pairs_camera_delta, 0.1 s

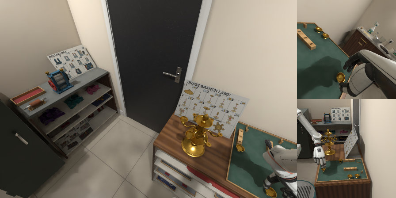R 610 432 616, -1 75 66, 94 24 -26, 51, tips 21 30 176, 34 102 178, 9 102 178, -14 57 94, -30 56 85. Base. Camera 1591, 0 -75 -66

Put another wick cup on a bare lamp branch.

position x=+1 y=+5 z=+4 grip=+1 thumb thumb_x=+0 thumb_y=+0 thumb_z=+0 ring ring_x=+0 ring_y=+0 ring_z=+0 little little_x=+0 little_y=+0 little_z=+0 | base forward=+0 left=+0 turn_left=+0.0
